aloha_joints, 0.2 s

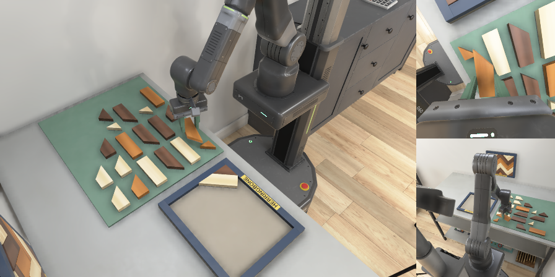R joints -7 36 106 0 37 -66, 460 -19 76, 0 0 -100, 96 -29 0, 38. Torso joints 460. Base. Camera 889 605 855, -42 -52 -74, -78 63 0
[-0.118, 0.636, 1.854, -0.006, 0.651, -1.152, 0.35, 0.460, 0.000, 0.000, 0.000]

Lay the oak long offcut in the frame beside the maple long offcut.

[-0.228, 0.658, 1.783, -0.004, 0.702, -0.643, 0.27, 0.460, 0.000, 0.000, 0.000]
